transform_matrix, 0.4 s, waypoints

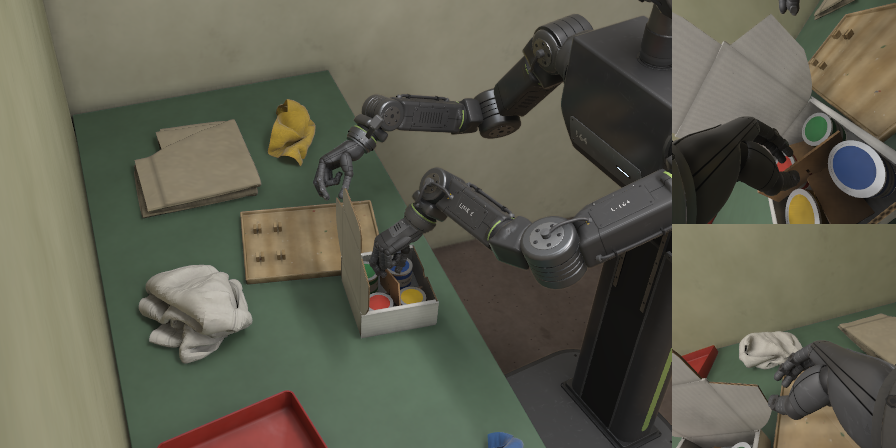R 515 -321 179, 39 71 -59, 85 -53 -7, 18, tips 13 24 104, 20 54 106, 5 55 106, -8 34 56, -18 32 50. L 478 -150 96, 8 18 -98, -96 28 -3, 17, tips 13 -25 104, 19 -55 105, 5 -55 105, -9 -34 55, -18 -33 49. Base. Camera 1160 945 1371, -34 -66 -67, -89 46 0
right matrix: 0.360 0.847 0.393 0.515 0.471 -0.528 0.707 -0.321 0.806 -0.070 -0.588 0.179; gripper: 0.018; thumb: 0.013 0.024 0.104; index: 0.020 0.054 0.106; middle: 0.005 0.055 0.106; ring: -0.008 0.034 0.056; little: -0.018 0.032 0.050
left matrix: -0.267 -0.960 0.081 0.478 -0.944 0.277 0.179 -0.150 -0.195 -0.028 -0.980 0.096; gripper: 0.017; thumb: 0.013 -0.025 0.104; index: 0.019 -0.055 0.105; middle: 0.005 -0.055 0.105; ring: -0.009 -0.034 0.055; little: -0.018 -0.033 0.049
base: 0.000 0.000 0.000

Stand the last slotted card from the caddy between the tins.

right matrix: 0.360 0.846 0.392 0.516 0.471 -0.528 0.707 -0.321 0.805 -0.070 -0.589 0.180; index: 0.020 0.055 0.106; ring: -0.008 0.034 0.055; little: -0.018 0.033 0.050
left matrix: -0.202 -0.979 0.007 0.487 -0.979 0.202 0.032 -0.114 -0.032 0.000 -0.999 0.098; gripper: 0.012; thumb: 0.013 -0.029 0.104; index: 0.019 -0.051 0.105; middle: 0.005 -0.051 0.105; little: -0.017 -0.033 0.050
